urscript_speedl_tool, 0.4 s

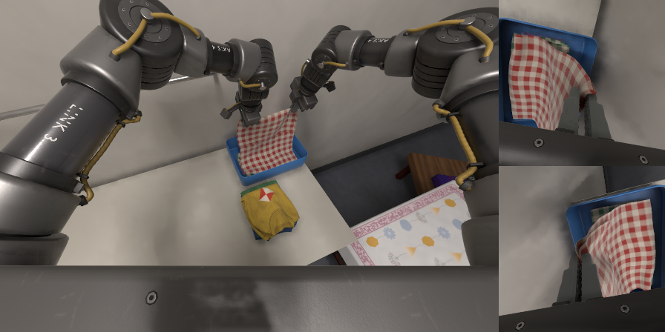R 178 483 607, -13 93 34, 34 37 -86, 3. L -20 482 527, -14 93 35, -34 -37 86, 8. Base. Head 0 56. Camera 759, 0 83 56, 100 0 0

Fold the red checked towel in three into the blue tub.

speedl(in_tool([0.000, -0.029, 0.051, 0.08, 0.00, 0.00]), a=5) # right
rq_move(242) # right
speedl(in_tool([0.001, 0.030, 0.053, -0.10, -0.01, -0.01]), a=5) # left
rq_move(242) # left
set_base([0.000, 0.000, 0.000])
set_head([0.00, 0.00])
